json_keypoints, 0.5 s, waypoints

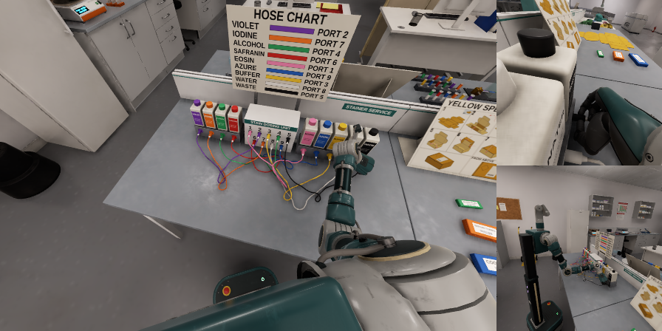R 433 -611 851, 37 -30 -88, -63 -78 0, 0, tips 14 36 106, 18 58 108, 7 45 62, -10 43 56, -22 41 51. Base. Head -15 56. Camera 118 -21 1515, 54 -14 -83, -26 -97 0
{"arm": {"points": [388.0, -574.8, 956.3, 439.4, -603.2, 851.1, 426.6, -619.1, 851.1], "thumb": [13.5, 36.0, 105.8], "index": [18.3, 57.9, 108.3], "middle": [6.6, 44.8, 62.5], "ring": [-9.9, 42.6, 56.4], "little": [-22.3, 41.5, 51.3]}, "base": [0.0, 0.0, 0.000], "head": [-0.262, 0.978]}

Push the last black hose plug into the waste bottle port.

{"arm": {"points": [384.5, -574.2, 955.3, 440.6, -604.6, 853.1, 428.4, -620.4, 853.1], "thumb": [20.9, 61.0, 89.1], "index": [24.3, 33.8, 90.3], "middle": [6.6, 44.8, 63.5], "ring": [-9.9, 42.4, 56.7], "little": [-22.0, 41.5, 51.3]}, "base": [0.2, -0.1, 0.000]}
